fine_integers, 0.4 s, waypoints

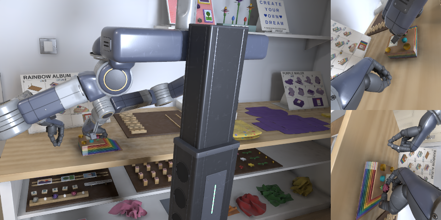R 411 142 62, 34 -55 -76, 74 66 -14, 12, tips 18 28 106, 18 65 109, 6 45 63, -10 43 56, -22 42 51. L 467 309 43, 0 0 -100, -52 85 0, 0, tips 15 -43 124, 24 -51 125, 7 -51 125, -10 -42 60, -22 -40 54. Base. Camera -657 515 556, 79 -53 -30, -54 -84 6
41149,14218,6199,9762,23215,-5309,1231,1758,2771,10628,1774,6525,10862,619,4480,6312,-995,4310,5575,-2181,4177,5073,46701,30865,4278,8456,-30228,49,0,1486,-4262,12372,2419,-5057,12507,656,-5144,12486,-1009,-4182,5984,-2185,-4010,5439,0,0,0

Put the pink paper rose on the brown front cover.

41128,14172,5711,9766,23211,-5288,0,1742,3088,10405,1861,5924,10599,620,4437,6315,-1027,4253,5586,-2142,4177,5066,46690,30870,4281,8457,-30226,50,0,1578,-4577,12269,2289,-4840,12444,659,-5010,12369,-1017,-4184,5985,-2124,-4041,5407,-34,1,0
